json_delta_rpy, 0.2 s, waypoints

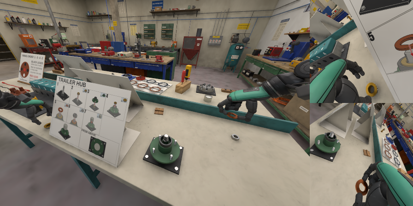R 418 -361 171, 0 1 -100, 71 70 0, 19, tips 17 23 106, 17 69 108, 6 45 63, -10 43 56, -22 42 51. L 644 493 64, 1 1 -100, -100 10 -1, 51, tips 15 -14 124, 24 -80 126, 7 -80 125, -10 -40 66, -22 -39 60. Base. Camera 151 -14 430, 84 -13 -53, -14 -99 2

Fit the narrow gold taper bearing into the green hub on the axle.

{"right": {"position": {"x": 0.1, "y": 0.3, "z": 0.0}, "rotation": {"roll": -0.1, "pitch": 0.1, "yaw": 0.0}, "grip": 0.04, "thumb": {"thumb_x": -0.6, "thumb_y": 3.3, "thumb_z": -1.3}, "index": {"index_x": 1.0, "index_y": -7.0, "index_z": -3.0}, "middle": {"middle_x": 0.0, "middle_y": 0.0, "middle_z": -0.1}, "ring": {"ring_x": -0.1, "ring_y": 0.2, "ring_z": -0.1}, "little": {"little_x": 0.5, "little_y": -0.4, "little_z": -0.1}}, "left": {"position": {"x": -0.4, "y": 0.0, "z": -25.5}, "rotation": {"roll": -0.3, "pitch": 0.1, "yaw": 0.0}, "grip": 0.54, "thumb": {"thumb_x": 0.1, "thumb_y": 0.5, "thumb_z": 0.2}, "index": {"index_x": 0.0, "index_y": -0.2, "index_z": 0.0}, "middle": {"middle_x": 0.0, "middle_y": 0.2, "middle_z": 0.2}, "ring": {"ring_x": 0.0, "ring_y": -0.1, "ring_z": 0.6}, "little": {"little_x": 0.2, "little_y": 0.0, "little_z": 0.2}}, "base": {"forward": -0.1, "left": 0.0, "turn_left": 0.0}}
